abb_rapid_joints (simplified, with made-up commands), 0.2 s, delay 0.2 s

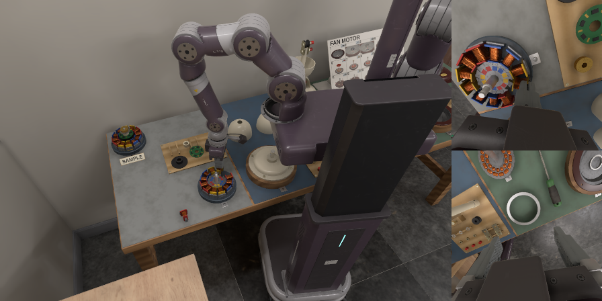R joints 40 -6 46 123 0 18 -40, 232 -333 248, 0 0 -100, 0 -100 0, 94. L joints 77 40 46 113 0 -20 -2, 107 391 67, 0 0 -100, 97 -26 0, 2. Torso joints 819. Base. Camera -665 403 967, 68 -3 -73, -8 -100 -3
T_ROB_R: MoveAbsJ [40.0,-6.4,45.8,122.8,0.0,17.8,-40.0], v10, fine, tool0;
T_ROB_R: g_MoveTo 94.0;
T_ROB_L: MoveAbsJ [77.1,40.0,46.1,113.1,-0.2,-19.6,-2.0], v10, fine, tool0;
T_ROB_L: g_MoveTo 1.9;
Set_torso [818.7];
Set_base [0.0,0.0,0.0];

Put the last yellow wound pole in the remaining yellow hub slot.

T_ROB_L: MoveAbsJ [77.0,41.6,46.5,111.7,-0.1,-20.1,-2.0], v40, fine, tool0;
T_ROB_L: g_MoveTo 14.9;
Set_base [0.1,-0.2,0.0];
